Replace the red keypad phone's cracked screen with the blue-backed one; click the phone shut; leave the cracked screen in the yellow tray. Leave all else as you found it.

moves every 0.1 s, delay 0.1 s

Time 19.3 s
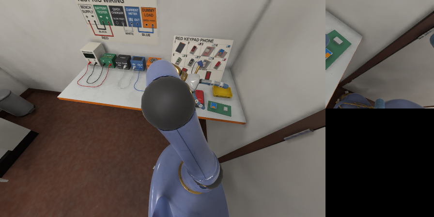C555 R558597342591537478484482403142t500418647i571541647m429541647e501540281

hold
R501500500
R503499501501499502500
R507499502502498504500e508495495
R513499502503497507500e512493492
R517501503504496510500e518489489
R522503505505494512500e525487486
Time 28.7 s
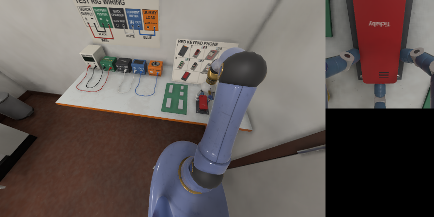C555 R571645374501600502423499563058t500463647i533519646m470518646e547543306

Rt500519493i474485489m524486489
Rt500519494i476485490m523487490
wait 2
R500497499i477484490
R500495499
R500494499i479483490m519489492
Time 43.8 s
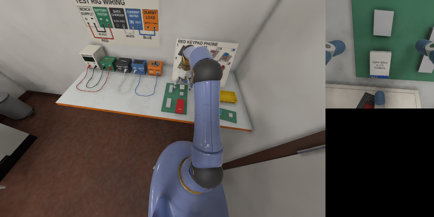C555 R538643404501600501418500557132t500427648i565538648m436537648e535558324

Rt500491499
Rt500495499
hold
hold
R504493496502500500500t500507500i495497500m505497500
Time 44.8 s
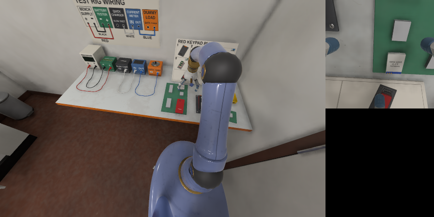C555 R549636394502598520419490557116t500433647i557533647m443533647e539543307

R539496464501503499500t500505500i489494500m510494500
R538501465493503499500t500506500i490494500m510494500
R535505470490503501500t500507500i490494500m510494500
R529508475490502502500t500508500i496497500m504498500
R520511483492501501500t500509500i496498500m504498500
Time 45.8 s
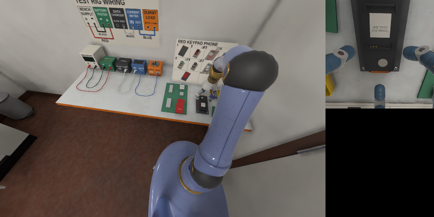C555 R571640374501600508422496562074t500452647i538522647m462522647e546539300

R500501500i501501500m499501500
R500505498499502500500
R500509497498503500500
R500510498498502500500
R500510499m499500500
R500508500
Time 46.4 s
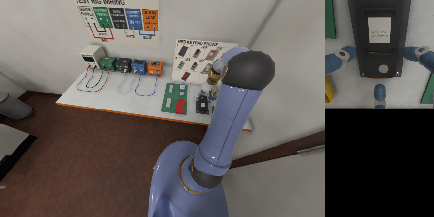C555 R571644373502600506424497565074t500455647i538522647m462522647e546540303

R500506500t500503500i498498500m502498500
Rt500509500i493496500m508496500
Rt500502500i498499500m502499500
Rt500506498i491495498m508495498
Rt500504500i497498500m503498500
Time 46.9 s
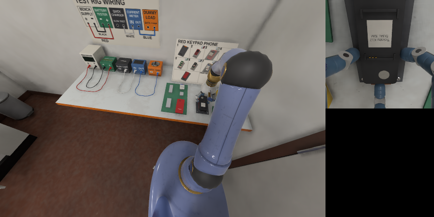C555 R571646373502600506424498565064t500460647i535520647m466520647e546541303

Rt500505500i496498500m504498500
R500500500t500502500i496497500m504498500
Rt500507498i488493497m511494497
Rt500513496i482489494m517490494
Rt500514496i482489493m517490494
R500497500
R500494500
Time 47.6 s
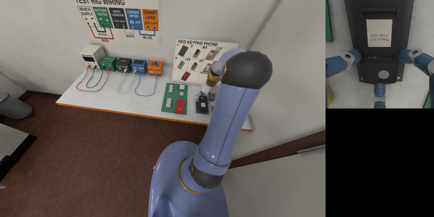C555 R571646373502600506424498565055t500463646i530518646m471517646e546541303

R500491500i484489494m515492494
R500489500
R500490500
R500492500
hold
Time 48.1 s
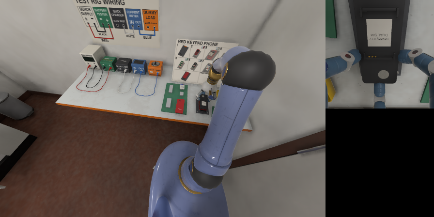C555 R571641373502600506424497565055t500463646i530518646m471516646e546540301

hold
hold
R495493500501500500500
R489487500503500499500
R477484500506500499500
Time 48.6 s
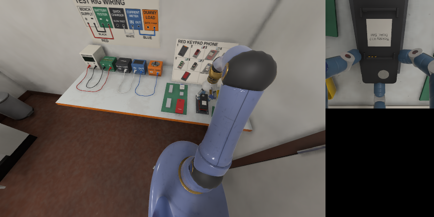C555 R569638373502600507424497565054t500463646i530518646m471516646e545538299

R466484500510500499500
R456485500513499499500
R450488500514499500500
R448494501510499502500i484488494m514493495
R448500502505499503500
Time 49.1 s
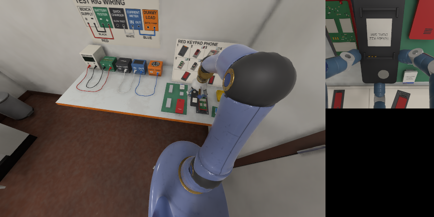C555 R548631374503596527423485562054t500463646i530518646m471516645e538532285

R449507503497499503500
R450513503490499503500
R455518504486499501500e482513533
R460521503485500500500
R467521503486500499500
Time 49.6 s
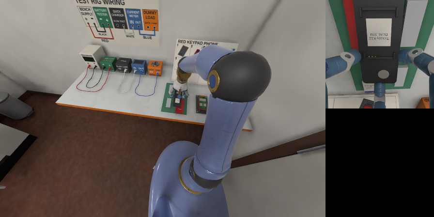C555 R521638375500599514423491563054t500463646i531518646m471517645e530537297

R475520502489500498500
R483519501493499499500
R490517501496500500500
R496513501498500500500i485487494m513493496
R499509500
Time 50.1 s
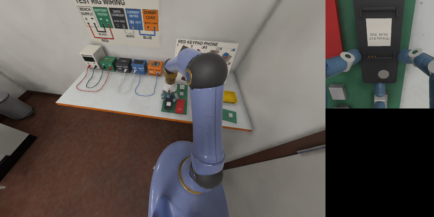C555 R511648376502600499423502564054t500463646i531518646m471517645e525545308

R500504499
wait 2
Rt500507498i492493497m507496498
Rt500501500i499500500m501500500
R500501500t500499500i501500500m499501500
Rt500499500i501501500m499501500
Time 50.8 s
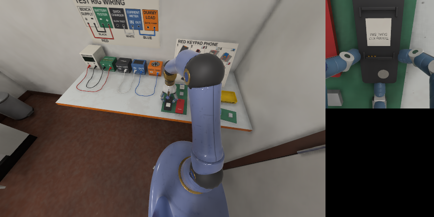C555 R511649376502600499423502564056t500462646i531518646m471517646e525545308

Rt500499500i502501500m498501500
R500499500t500498500i503502500m498502500
R500495500t500492500i509505501m490506501
R500490499t500492500i509505501m490506501
R500487493t500496500i505503501m493504501
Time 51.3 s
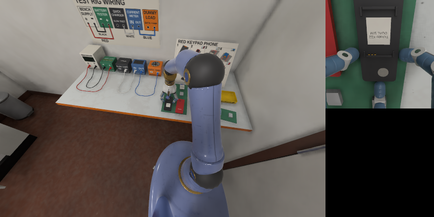C555 R511648376502600499423502563069t500456647i537521646m465520646e525544307

R498486486
R498487484
R498490486
R499494491
hold
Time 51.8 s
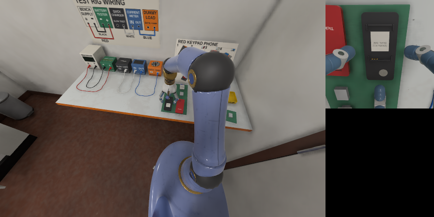C555 R510642369502600499423502563077t500453647i540523647m460523647e526540300

hold
hold
R505495501501500500500t500505500i495498500m504497500
R512490501504500501500
R523487501508500502500t500505500i495497500m504497500
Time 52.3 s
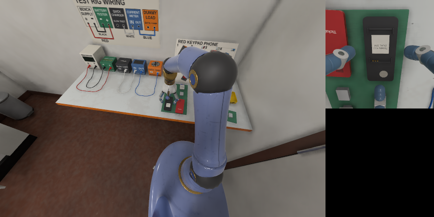C555 R511640369502600500423501563072t500456647i538522647m462522647e528538298

R531487501512500502500t500502500i499499500m501500500
R538489501515500502500t500505500i494496499m506497499
R542491502516500501500t500502500i498499500m502499500
R546492503514500499500t500504499i495497499m505497499
R549494503509500497500t500501500i501500500m500500501
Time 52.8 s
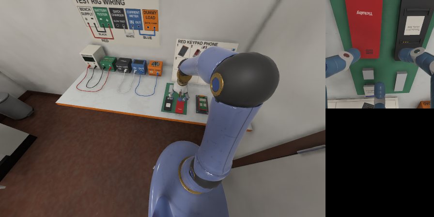C555 R530634371499597524423483561061t500461647i533519647m467519646e536532284

R550498504501500497500m499500500
R550501505494501497500t500499500m499501500
R549504506488501498500t500499500
R546506506485500499500
R540508506485500500500
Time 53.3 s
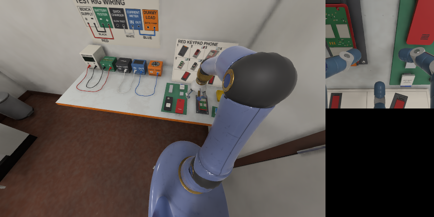C555 R557634372502598517422491563061t500462646i533519647m467519646e541535293

R533510504488500501500
R523510502493500501500
R514509501497500501500
R505505501
R501502501
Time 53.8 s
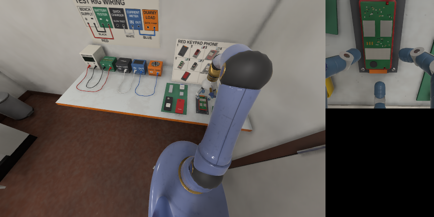C555 R571640373500600502422499563061t500462646i533519647m467519646e546541303

R500500500
hold
R500501500
R499505500500501499500
R499509499
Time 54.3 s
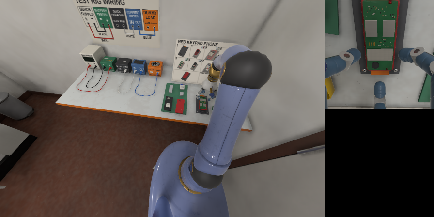C555 R571640374501600502422499563061t500462646i533519647m467519646e546541304

R500511499
R501510499
R500508500
R500506500t500502500i497499500m502499500
Rt500508500i493496500m507496500
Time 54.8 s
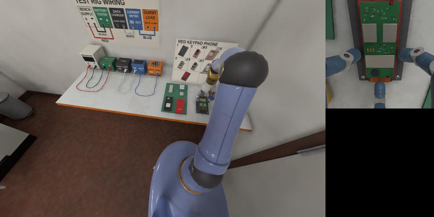C555 R570645373501600502423500564061t500462646i533519647m467519646e546542306

Rt500512500i489494500m510494500
Rt500501500i498499500m502499500
Rt500502499i494496498m505497498
Ri493495497m505497498
Rt500506499i491495497m507496498
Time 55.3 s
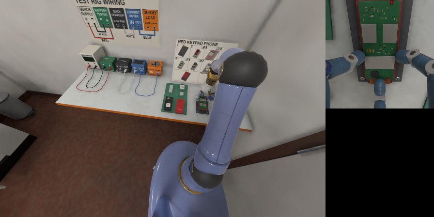C555 R570646373501600502423500564047t500469646i528516647m474515646e546542306

Rt500506498i490494496m507496498
Rt500504499i494496498m505497499
Rt500504499i494496498m506496498
R500498500t500504499i493495498m508496498
R500496500t500505499i492495497m509495497
R500491500i491494497m510494497
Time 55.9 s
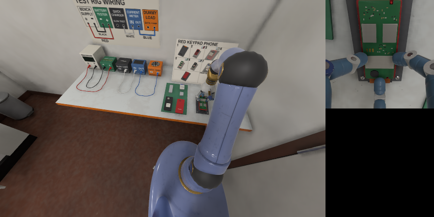C555 R570645373501600502423500564041t500472645i524514646m475514646e546542305

R500488500
R500490500t500506498
R500492500
hold
hold
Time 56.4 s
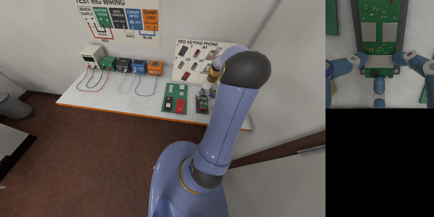C555 R570640373501600502423500564040t500472646i524514646m476513646e546541303

hold
R496495503501500500500
R490489506503500499500
R482486511507500499500
R474486516510499499500
